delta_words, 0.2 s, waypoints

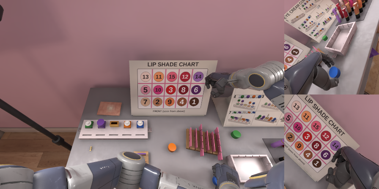R 309 471 375, -1 100 0, -20 0 98, 9, tips 17 30 106, 18 64 108, 7 43 74, -10 40 66, -21 39 60. L 314 635 43, 0 100 0, -57 0 -82, 43, tips 15 -18 124, 24 -76 125, 6 -77 125, -10 -40 66, -21 -39 59. Base. Head 0 53. Camera 663, 0 80 61, 100 0 0

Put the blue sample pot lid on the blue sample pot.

R right 0t500500500i500499500m500500500r500500500l500500500 L down 3 close 5t500498500i500501500m500502500r500500500l500500500 B500500500
